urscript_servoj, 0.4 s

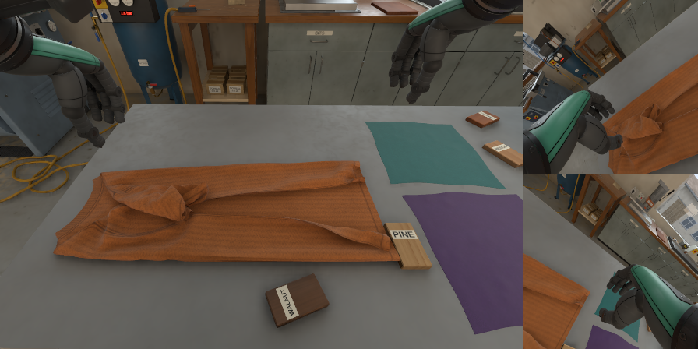R joints 93 58 -55 109 -112 93 -137, 545 -238 1068, -1 0 -100, 100 0 -1, 40, tips 15 19 124, 21 74 125, 4 74 125, -13 75 122, -28 76 109. L joints 71 61 -31 128 65 -103 50, 463 229 1047, 0 0 -100, -100 -2 0, 44, tips 15 -18 124, 21 -76 125, 4 -76 126, -13 -76 121, -27 -79 109. Torso joints 197. Base. Head 0 35. Camera 167 0 1246, 70 0 -71, 0 -100 0
servoj([1.6232, 1.0129, -0.9573, 1.8961, -1.9528, 1.6272, -2.3897]) # right
rq_move(148) # right
set_thumb([0.015, 0.019, 0.124]) # right
set_index([0.021, 0.074, 0.125]) # right
set_middle([0.004, 0.074, 0.125]) # right
set_ring([-0.013, 0.075, 0.122]) # right
set_little([-0.028, 0.076, 0.109]) # right
servoj([1.2305, 1.0598, -0.5397, 2.2427, 1.1391, -1.8052, 0.8752]) # left
rq_move(139) # left
set_thumb([0.015, -0.018, 0.124]) # left
set_index([0.021, -0.076, 0.125]) # left
set_middle([0.004, -0.076, 0.126]) # left
set_ring([-0.013, -0.076, 0.121]) # left
set_little([-0.027, -0.079, 0.109]) # left
set_torso([0.197])
set_base([0.000, 0.000, 0.0000])
set_head([-0.0007, 0.6116])

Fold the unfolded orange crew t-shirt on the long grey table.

set_thumb([0.015, 0.018, 0.125]) # right
set_index([0.021, 0.075, 0.125]) # right
servoj([1.1384, 1.0057, -0.6574, 2.2867, 0.9570, -1.7611, 1.0006]) # left
set_thumb([0.015, -0.017, 0.124]) # left
set_middle([0.004, -0.077, 0.126]) # left
set_ring([-0.013, -0.077, 0.122]) # left
set_head([-0.0007, 0.6091])
